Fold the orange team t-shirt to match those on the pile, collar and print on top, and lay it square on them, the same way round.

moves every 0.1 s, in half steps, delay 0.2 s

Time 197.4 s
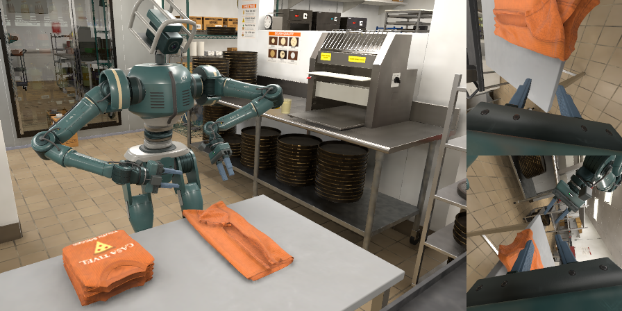C519 R455636579587525542522403511043e336603571 L501642602536577447457564563051e546567649

R508506493500532500500 L491510498495500496500e494528495
R508506493501530498500 L493508500495500496500
R508508493500530497500 L491508498495500496500
R509508492500532497503 L492508497494500498500
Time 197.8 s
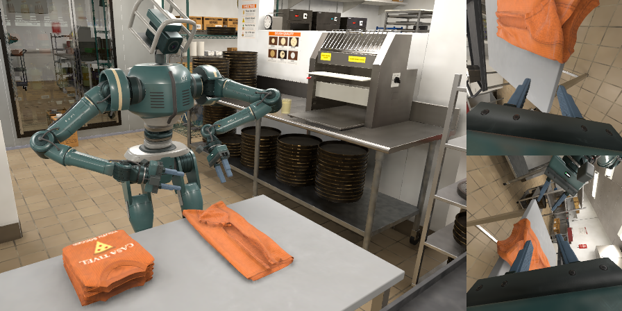C519 R457637577595524521524403506047e333603575 L499644602538574444458567561054e544572647

R509506492501532498500 L492508497494500498500
R508506493501532498500 L491508498495500496500
R504512495502532504500 L491510498495500496500
R500520497505532509500 L490512497495500496500
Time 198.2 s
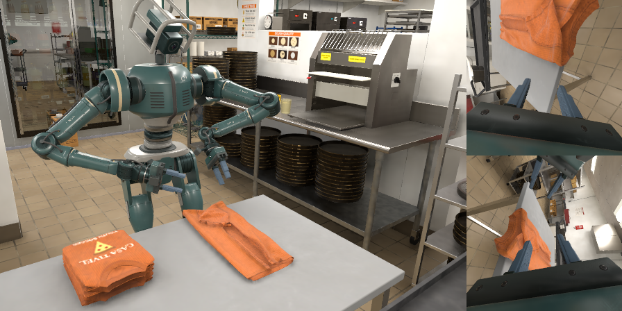C519 R459639575597523499523403500050e333605577 L497646601540571441460571558054e542575645

R498522496507534513500 L490512497495500496500
R497524498509534515503 L491512495495500496500
R496522499507534513500 L491512495495500496500
R496522499507534513500 L488512496495500496500
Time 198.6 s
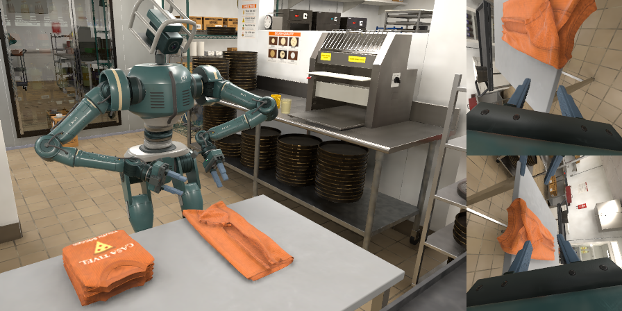C519 R459642575593529476527404490050e336607576 L495648600542567439462574556054e540580642

R496522499507534513500 L488512496495500496500
R496524499507532513500e533538520 L488510496495500496500
R494524501507532513500e536538522 L490510497495500496500
R494522501507534513500 L490512497494500498500e489526501
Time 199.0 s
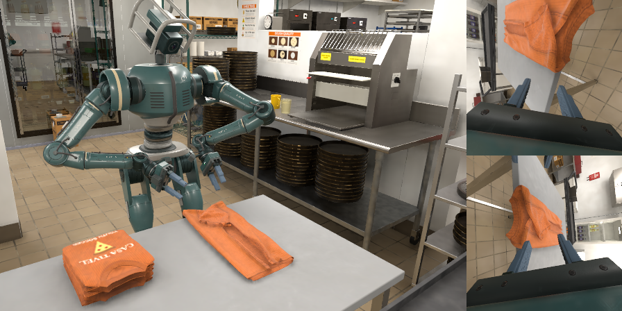C519 R459647574581539457532408477053e342615579 L493651599544564437464577553054e537584639

R493522502507534513503 L491512495494500498500e492530507
R493522502507534513500 L491512495495500496500e491532508
R493522502507534513500 L489510494495502496500e490530507
R494520501506532512500 L490510497495500496500e491526505
